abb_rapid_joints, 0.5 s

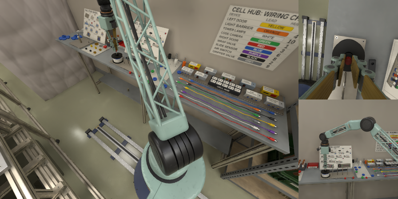R joints 30 46 70 0 64 -31, 845 -467 134, 0 0 -100, 1 -100 0, 17. Torso joints 48. Base. Camera 25 148 612, 37 -51 -77, -81 -59 0
MoveAbsJ [29.8,45.6,70.4,0.0,63.8,-30.6], vmax, fine, tool0;
g_MoveTo 17.3;
Set_torso [48.0];
Set_base [0.0,0.0,0.0];

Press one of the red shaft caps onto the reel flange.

MoveAbsJ [29.8,46.3,70.9,0.0,62.6,-30.6], vmax, fine, tool0;
g_MoveTo 8.5;
Set_base [0.2,0.0,0.0];
